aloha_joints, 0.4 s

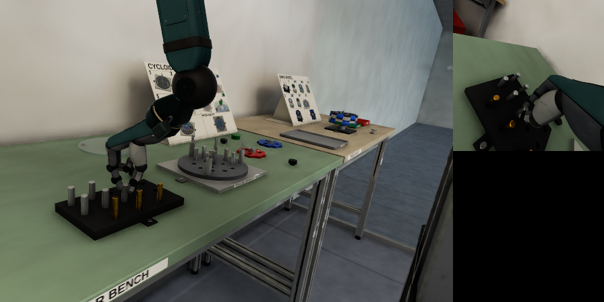R joints -17 85 111 -55 0, 439 129 49, 3 1 -100, 96 29 3, 1, tips 15 34 124, 16 57 125, 6 44 70. Torso joints 980. Base. Camera -18 490 297, 53 -81 -27, -81 -57 12
[-0.290, 1.489, 1.930, -0.957, -0.002, 0.01, 0.015, 0.034, 0.124, 0.016, 0.057, 0.125, 0.006, 0.044, 0.070, 0.980, 0.000, 0.000, 0.000]

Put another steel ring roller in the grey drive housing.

[-0.290, 1.477, 1.943, -0.958, -0.002, 0.00, 0.016, 0.044, 0.121, 0.017, 0.049, 0.122, 0.006, 0.044, 0.065, 0.981, 0.000, 0.000, 0.000]
